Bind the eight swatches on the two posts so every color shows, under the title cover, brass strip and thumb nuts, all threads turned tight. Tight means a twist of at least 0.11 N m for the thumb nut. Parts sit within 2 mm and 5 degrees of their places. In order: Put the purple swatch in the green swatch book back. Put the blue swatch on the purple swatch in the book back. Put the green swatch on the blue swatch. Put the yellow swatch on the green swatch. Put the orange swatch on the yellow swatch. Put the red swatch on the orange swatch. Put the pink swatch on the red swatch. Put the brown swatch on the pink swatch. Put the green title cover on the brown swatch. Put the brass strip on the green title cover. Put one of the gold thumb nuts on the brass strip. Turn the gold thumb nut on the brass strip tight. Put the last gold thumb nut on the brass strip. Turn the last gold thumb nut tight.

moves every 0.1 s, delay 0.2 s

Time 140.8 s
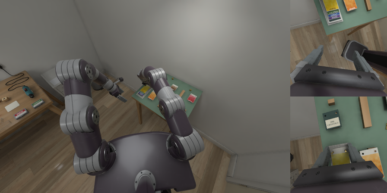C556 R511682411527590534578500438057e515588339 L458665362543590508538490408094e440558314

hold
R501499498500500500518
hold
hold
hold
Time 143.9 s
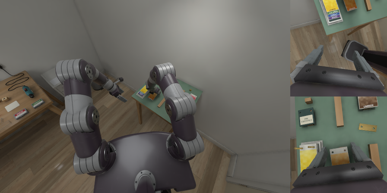C556 R527685392529587541582500443075e522576333 L458665362543590508538490408094e440558315

R500499499501500500490
R500498498500500500490
R501489499500500500490
R500478501500501500500
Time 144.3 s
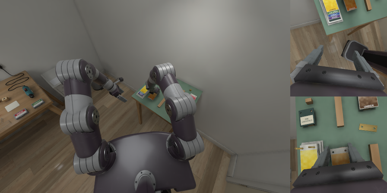C556 R527685392529586541582500443057e522576333 L458665362543590508538490408094e440558314

R492468510500502500500
R483466520500503500500
R475476530500504500500
R470490535500504500500
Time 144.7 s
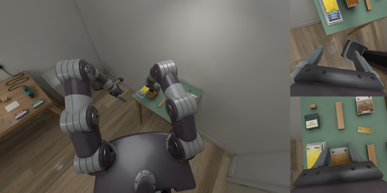C556 R527679393529586541582500442057e522570331 L458665362543590508538490408094e440558314

R473501531
R478505524
R488508513
R496509505
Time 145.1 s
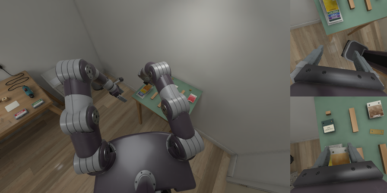C556 R516671406531587539578499438057e516577334 L458665362543590508538490408094e440558314

R500506500
hold
hold
hold
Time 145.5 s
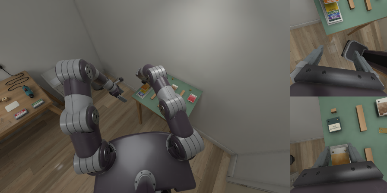C556 R511674411531587539579500438057e514583336 L458665362543590508538490408094e440558314

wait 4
R501501500500499500500
R501503500
R501504499
R501504498
